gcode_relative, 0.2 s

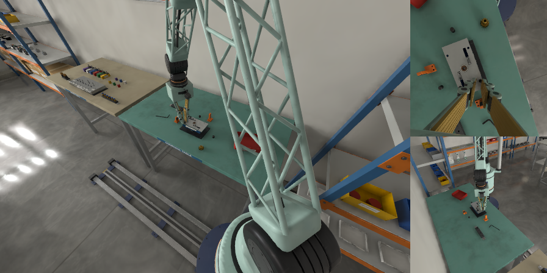R 753 60 78, -1 0 -100, -17 99 0, 16. Base. Head -21 48. Camera 54 182 686, 63 -24 -74, -35 -94 0

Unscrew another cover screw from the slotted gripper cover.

G91 G1 X-7.6 Y0.5 Z0.2 A0.0 B0.0 C0.0 S15.1
